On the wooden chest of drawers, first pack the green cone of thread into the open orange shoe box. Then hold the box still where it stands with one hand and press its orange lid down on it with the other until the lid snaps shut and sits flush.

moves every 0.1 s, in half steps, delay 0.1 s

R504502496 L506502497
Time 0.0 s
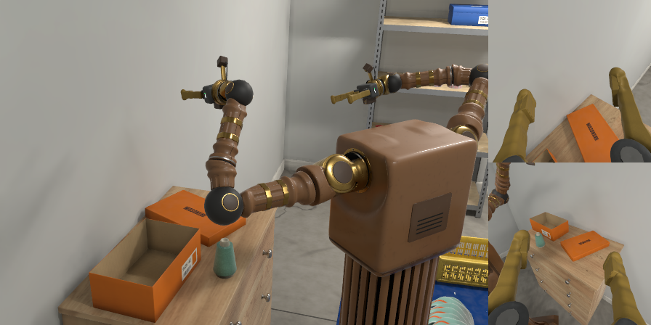C524 R582625680409518463468528591100e708603671 L466600618449519584584492553100e490643518

R508494500 L507492499
R508480500e459472522 L507478499e494474509
R508462500e459454522 L506460497e496454507
R507444499e459436522 L507442499e496436507
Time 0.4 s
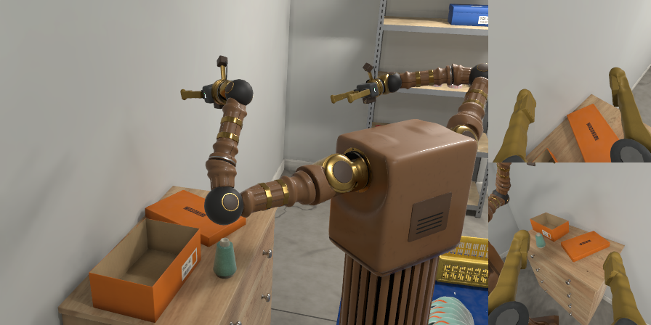C524 R582623680409519463469528591100e707603671 L466599618449519584584491553100e490643518

R507436499e458428520 L507432499e494428509
R507434499e458428520 L507432499e496428510
R507444499e458432523 L507440499e496434507
R508462500e456448524 L507460499e497450506
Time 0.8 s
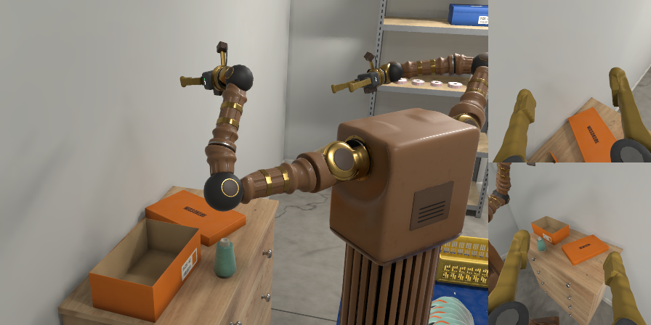C524 R582613680409519463469528591100e708594670 L466589618449519584584491553100e490633518

hold
R508494500
hold
hold
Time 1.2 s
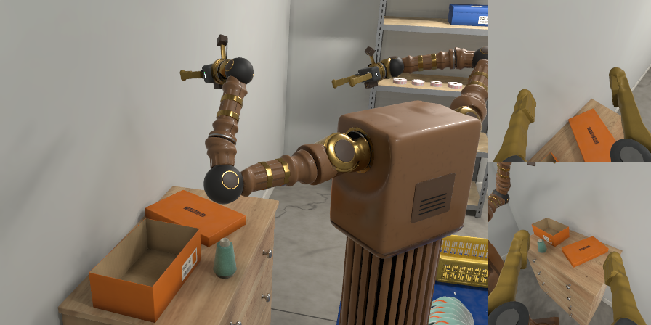C524 R582610680409519463469528591100e708589671 L466585618449519584584492553100e490628518

hold
hold
hold
hold
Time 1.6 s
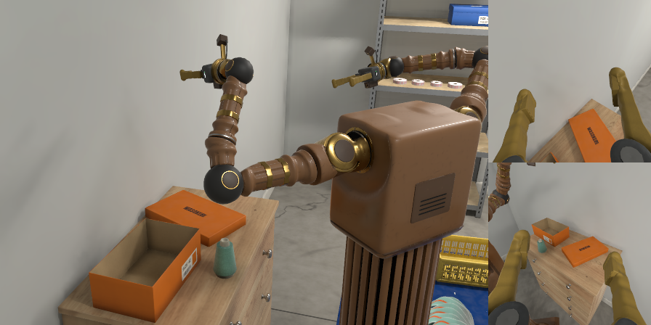C524 R582610680409519463469528591100e708589671 L466585618449519584584492553100e490628518

hold
hold
L507522493497502500500
L506548486493502499500
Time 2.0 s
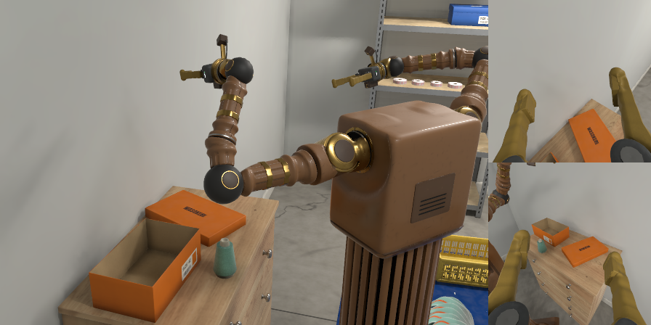C524 R582610680409519463469528591100e708589671 L466585618449519584584492553100e490628518

L505588477486504497500
L507614470482506496500
L510634462477508492500
L512644456473510490500
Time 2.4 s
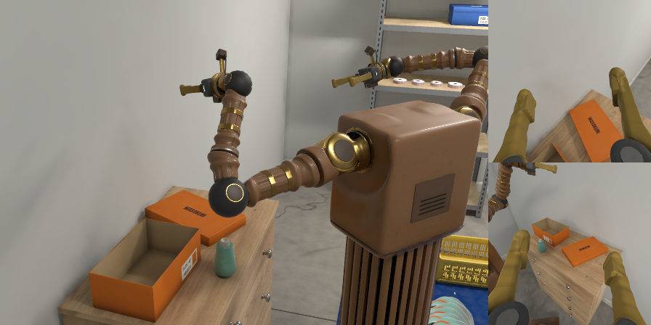C524 R582610680409519463469528591100e708589670 L466599615451526583585494552100e493635514

L515644450472510489500
L517646446472512489500e551550457
L519644443470512488500
L522644440470512488500
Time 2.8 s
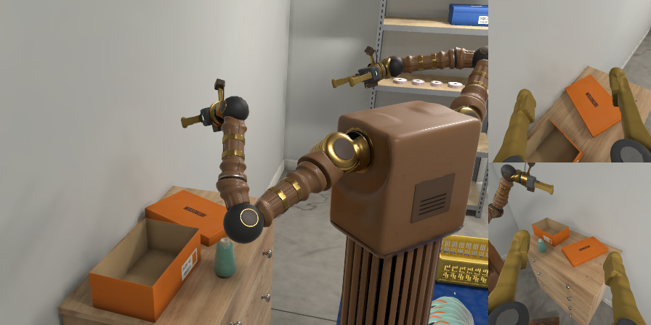C524 R582610680409519463469528591100e708589671 L467622607457540581588497548100e501648506

L525642438470512488500
L526642436472512486500
L528640435472510486500
L531640435472510486500
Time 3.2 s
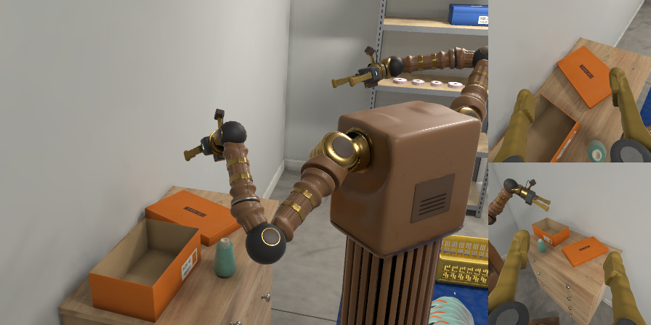C524 R582610680409519463469528591100e708589671 L470644598465555576590498543100e514657498

L532638433470510488500
L533638432472510489500
L538636428472510489500
L542632426472510489500
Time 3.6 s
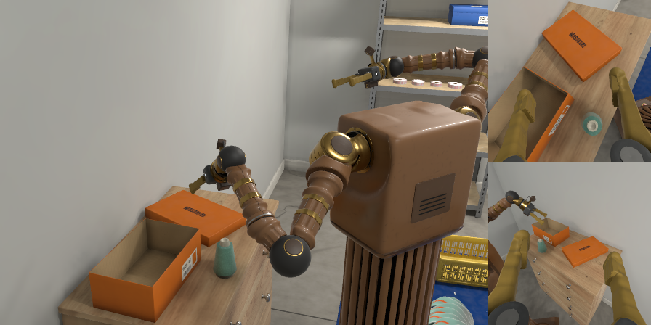C524 R582610680409519463469528591100e708589670 L474666588473568568592499538100e528661491

L547626423473510490500e534462469
L550618423472508492500e519424460
L549604427476508493500e504402462
L545588435479506493500e484398470
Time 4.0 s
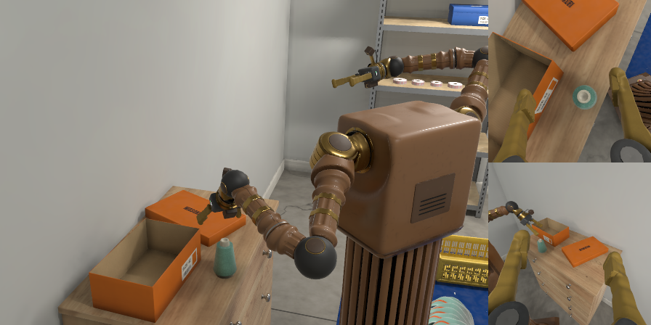C524 R582610680409519463469528591100e708589671 L481686577479579558594500534100e541658484

L538568447484506496500e470414485
L528550460489504497500e458430495
L520532474e451454505
Le448478510
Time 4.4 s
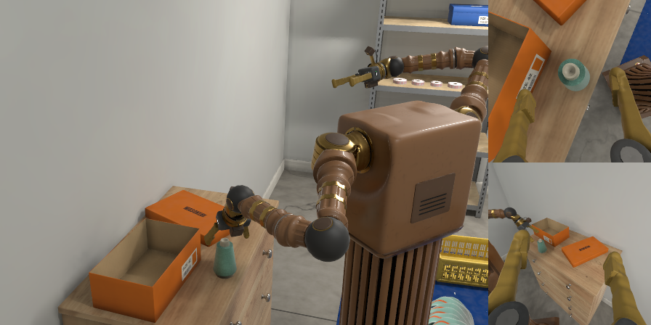C524 R582610680409519463469528591100e708589671 L486697569483584551595501531100e545643478

L508506491499500499500
L506502494
hold
hold
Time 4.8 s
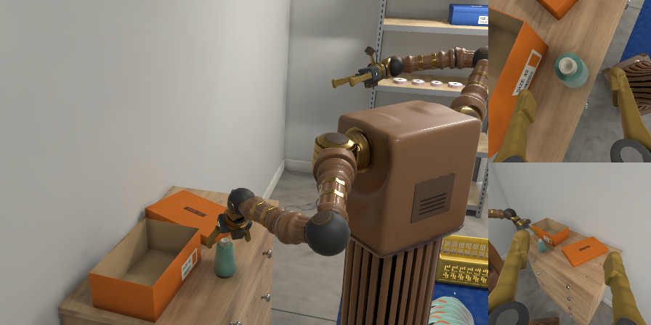C524 R582610680409519463469528591100e708589671 L487698568483585550595500531100e545639478

hold
hold
L506502494
L507502493
hold
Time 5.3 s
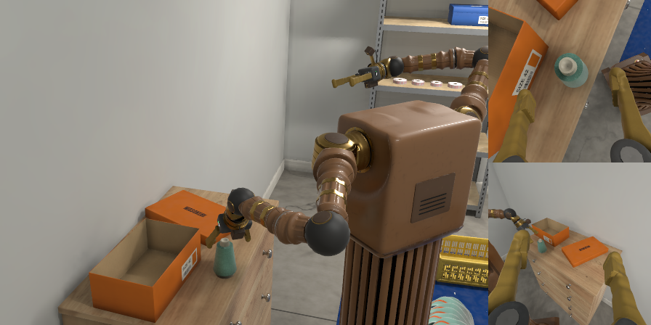C524 R582610680409519463469528591100e708589671 L487698568483585550595500531100e545639478

hold
hold
hold
L501516504e432498518
L499536513500502500500e414492522
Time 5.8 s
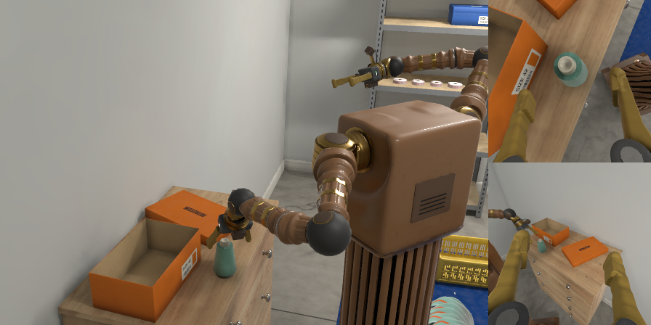C524 R582610680409519463469528591100e708589671 L487698568483585550595500531100e546639478

L496556524e397500531
L495570528e397518536
L495570528500502500500
L496566527
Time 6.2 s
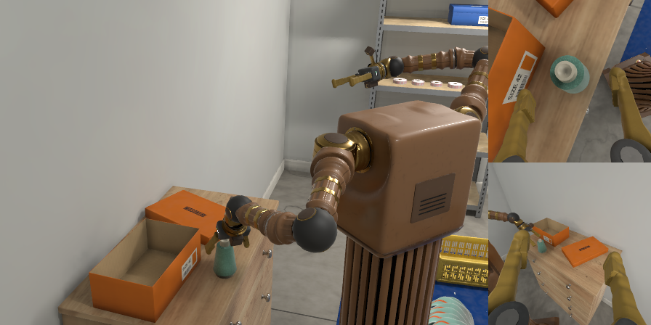C524 R582610680409519463469528591100e708589671 L486707572484585550595500530100e539638479

L496560524
L496556524
L497548520
L499538516
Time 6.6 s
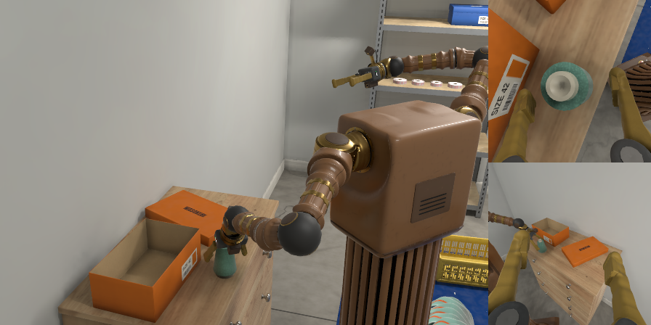C524 R582610680409519463469528591100e708589671 L484716577484585550596500529100e531642483

L503524508
L504514501
hold
L504502499501500499460
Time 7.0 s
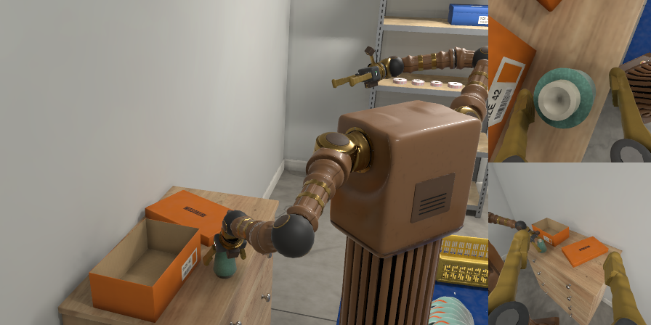C524 R582610680409519463469528591100e708589671 L484720578484585550596500530100e528644485

L504502499501500499460
L504502499500500500460
L506502497500500500460
L506500497500500500460
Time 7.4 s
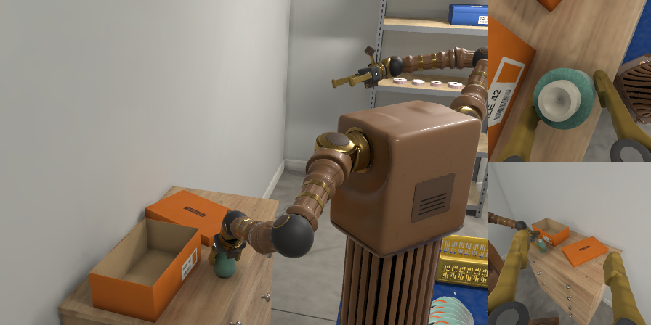C524 R582610680409519463469528591100e708589671 L484720578484585550595500530063e527644485

L506500497500500500490
L506500497500500500490
L506500497500500500490
hold
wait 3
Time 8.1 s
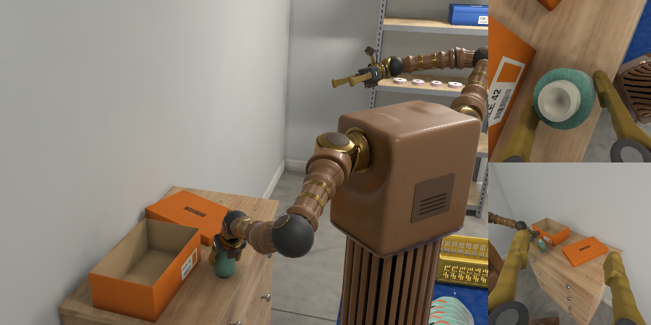C524 R582610680409519463469528591100e708589671 L484720578484585550595500530062e528644485

L504476499499502501500
L501450499493502501500
L490416499480504503500
L480396497468506504500
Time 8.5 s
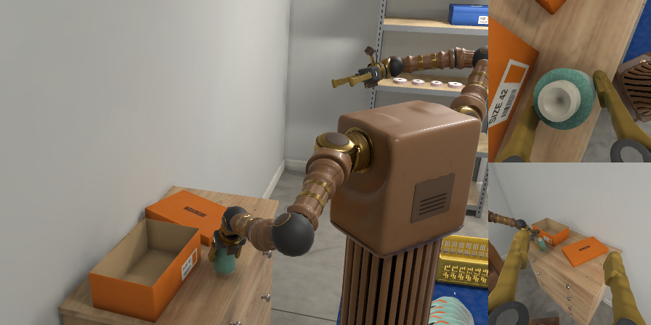C524 R582610680409519463469528591100e708589671 L483716578484586549596501529062e528643484

L470384499458510506500
L465382496451510507500
L459392490449512509500
L450404482448510510500
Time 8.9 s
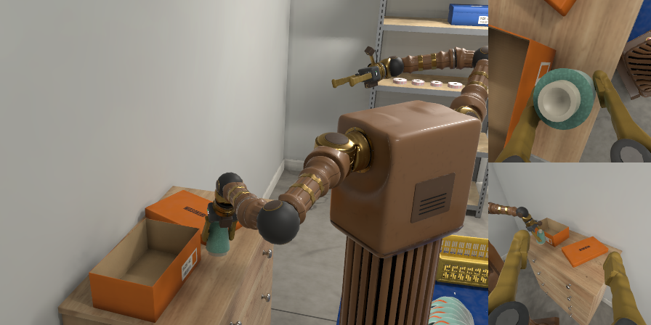C524 R582610680409519463469528591100e708589671 L478698578483594529597510523062e520637487

L442424471448510510500
L433444462446510509500
L423464453446510509500
L415480444448510507500
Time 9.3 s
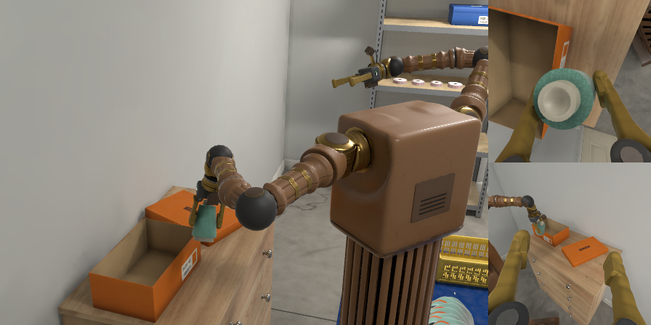C524 R582610680409519463469528591100e708589671 L469687573479598503597520513062e508633495

L406490439446510509500
L399496434446512509500
L392498436446512509500
L385498437446512509500
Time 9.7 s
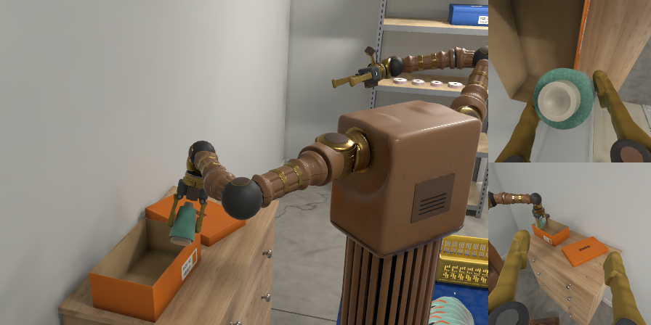C524 R582610680409519463469528591100e708589671 L453685564475594477597526501062e501630503

L379498437448512510500
L378500439446512512500
L389508444448512510500
L403516453448510510500
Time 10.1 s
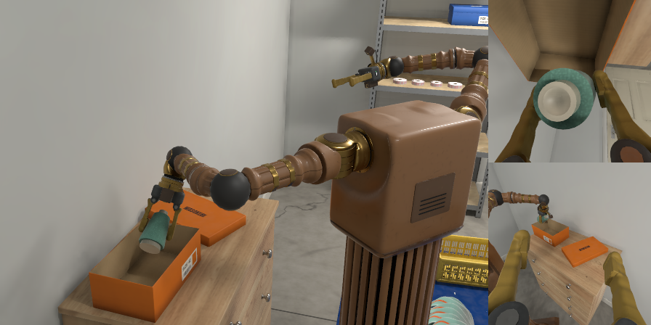C524 R582610680409519463469528591100e708589670 L434686555469583454595528487062e494629511

L435530467453510510500
L463540478459510510500
L486542486468508507500
L497536492476506504500
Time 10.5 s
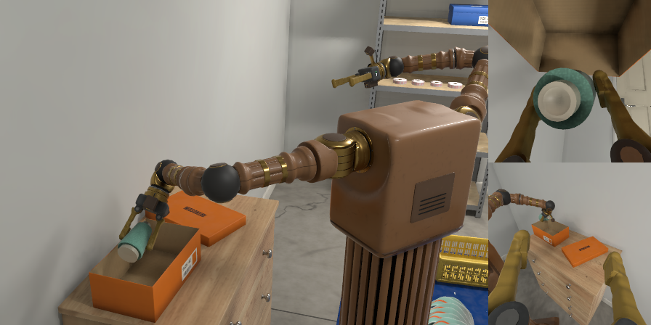C524 R582610680409519463469528591100e708589670 L423690550463568437593528476062e489629521

L503524494
L504512496
hold
hold
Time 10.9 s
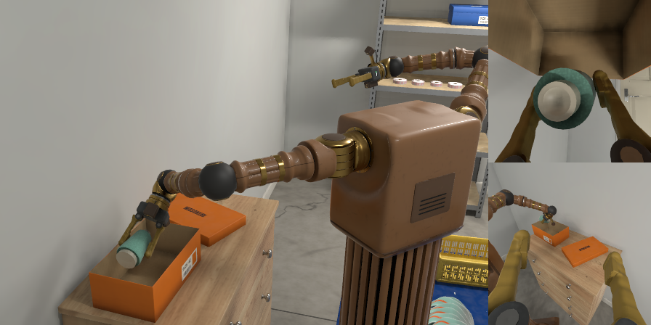C524 R582610680409519463469528591100e708589671 L423694550461563433592527472062e487630525

hold
hold
hold
hold
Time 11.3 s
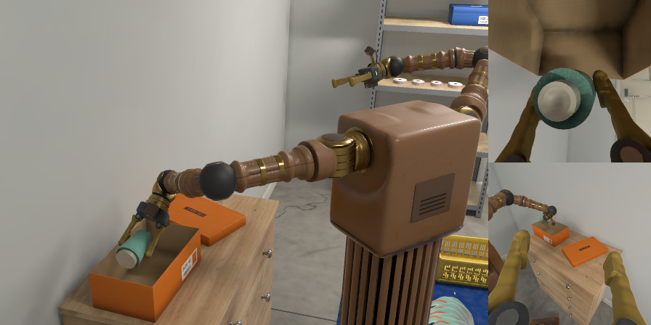C524 R582610680409519463469528591100e708589671 L423694550461563433592527472062e487630525

L507498499
hold
hold
L506520497
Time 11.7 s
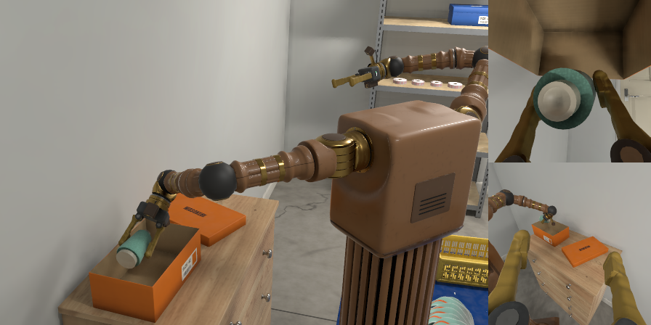C524 R582610680409519463469528591100e708589671 L423694550461563433592527472062e487630525

L506544497
L506576497497500500500
L506596500
L506600500
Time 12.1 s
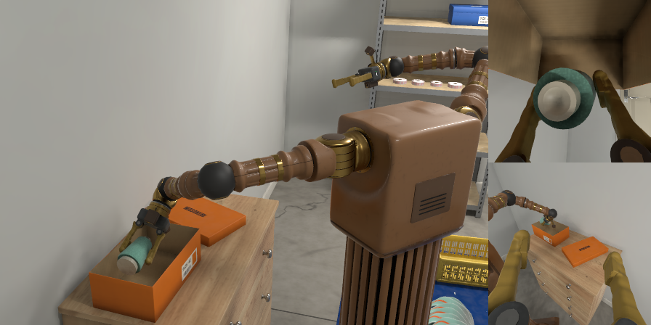C524 R582610680409519463469528591100e708589671 L423702550461562432592527472062e486630527

L507594499
L508578497
L508562497e488540572
L508548497
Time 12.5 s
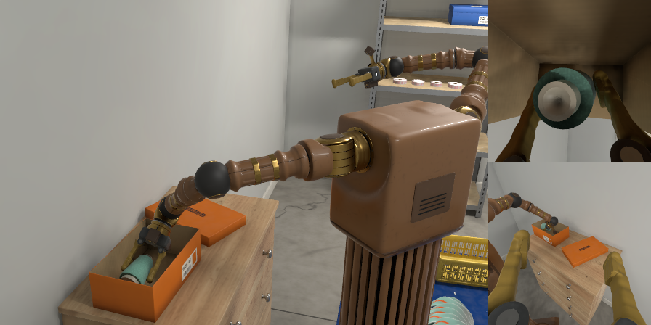C524 R582610680409519463469528591100e708589670 L423716550461562432592527471062e483634536

L507538496500500500517
L507524496
hold
L506502497
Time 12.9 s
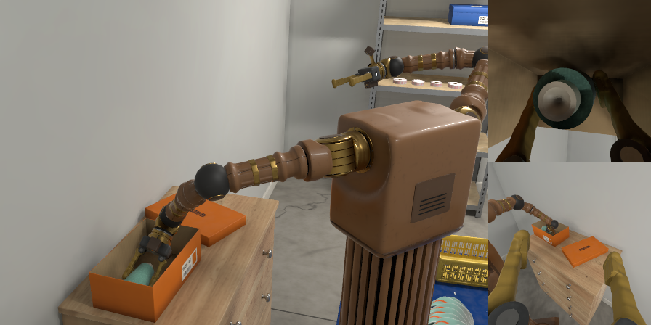C524 R582610680409519463469528591100e708589670 L423722550461562432592527472062e483637539

hold
hold
hold
hold
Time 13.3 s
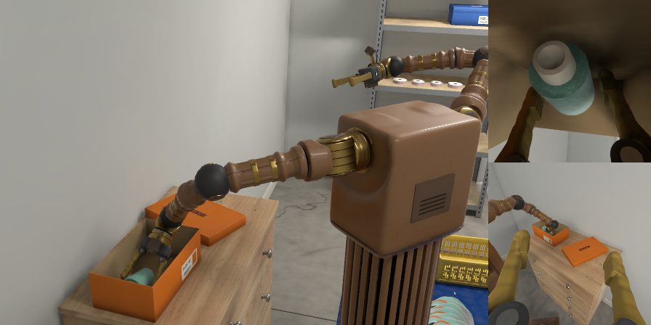C524 R582610680409519463469528591100e708589670 L423723550461562432592527471079e483637539

hold
hold
L506474497
L506448497
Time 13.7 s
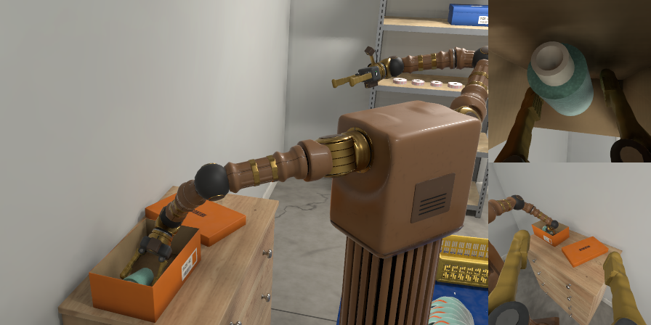C524 R582610680409519463469528591100e708589670 L423723550461562432592527471079e483637539

L506410497
L506382494
L508366500504498501500
L511366506509494503493
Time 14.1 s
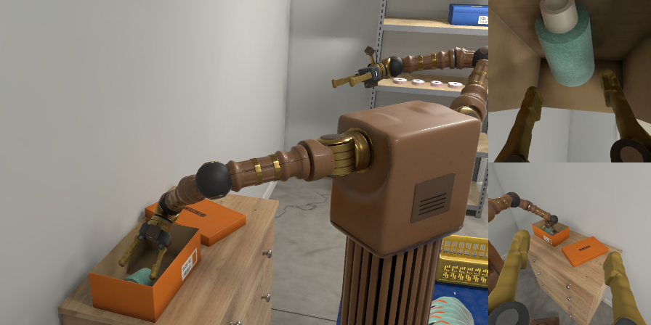C524 R582610680409519463469528591100e708589671 L423709550460562432592527471079e484633533

L520396520518486507500
L527434532527478510491
L531470542535474512500
L531490545538472512495
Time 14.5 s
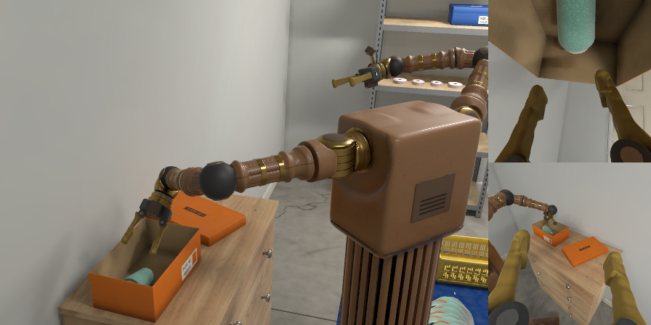C524 R582610680409519463469528591100e708589671 L425694554463568437592533481067e487630525

L533500546541470512500
L533502546541470512494
L533504544543470514500
L531504545543472514495
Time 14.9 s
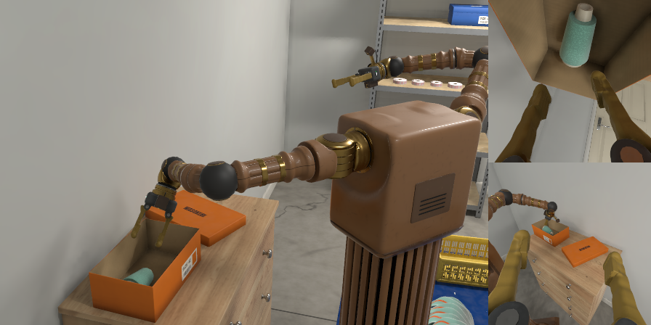C524 R582610680409519463469528591100e708589670 L429693562466578447591542504056e487629524

L531504542543472514500
L531504542543472511496
L530502544543472511500
L529502542543472511495
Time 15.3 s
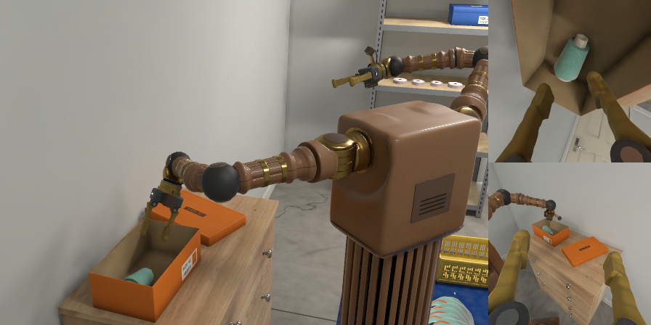C524 R582610680409519463469528591100e708589670 L434694569467586461585545527048e488629521

L529502542543472514500
L529504542543472514495
L529504542543472514500
L530504544543472511500
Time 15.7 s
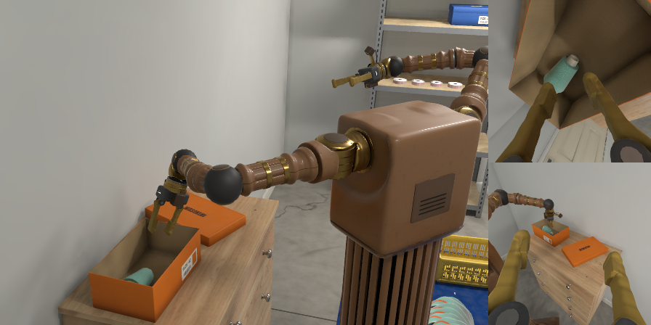C524 R582610680409519463469528591100e708589670 L437694576465591476576542550038e490629518

L530502544543472511500
L530502544543472511500
L529502542543472514500
L529502545543472514500
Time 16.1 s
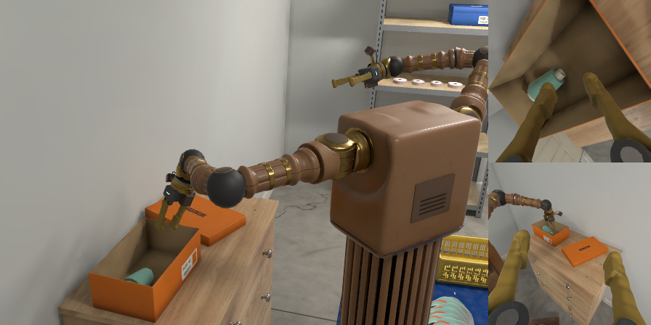C524 R582610680409519463469528591100e708589671 L441695583462592492564533569038e492629515

L529502545543472514500
L530502546541472512500
L531500545541472512500
L530500544540474511500
